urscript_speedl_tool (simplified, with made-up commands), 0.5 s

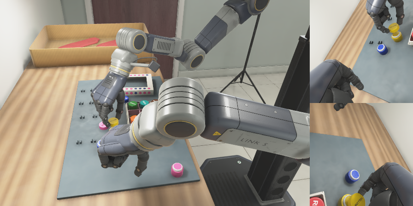R -113 447 547, 0 100 0, -58 0 -81, 14, tips 16 26 124, 15 67 125, 7 44 66, -10 41 58, -21 40 53. L -49 402 339, 0 100 1, 86 0 -51, 24, tips 15 -20 124, 15 -74 125, 7 -44 74, -10 -41 66, -21 -39 60. Base. Camera 513, 1 57 82, 100 -3 0

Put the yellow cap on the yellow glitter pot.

right: speedl(in_tool([0.008, 0.007, 0.006, 0.00, 0.00, 0.00]), a=5)
right: rq_move(255)
right: set_thumb([-0.001, -0.002, -0.001])
right: set_index([0.000, 0.000, 0.000])
right: set_middle([0.000, 0.002, -0.003])
right: set_ring([0.000, 0.000, 0.000])
right: set_little([0.000, 0.000, 0.000])
left: speedl(in_tool([0.001, 0.000, 0.000, 0.00, 0.00, 0.00]), a=5)
left: rq_move(192)
left: set_thumb([0.000, 0.000, 0.000])
left: set_index([0.000, 0.000, 0.000])
left: set_middle([0.000, 0.000, 0.000])
left: set_ring([0.000, 0.000, 0.000])
left: set_little([0.000, 0.000, 0.000])
set_base([0.000, 0.000, 0.000])
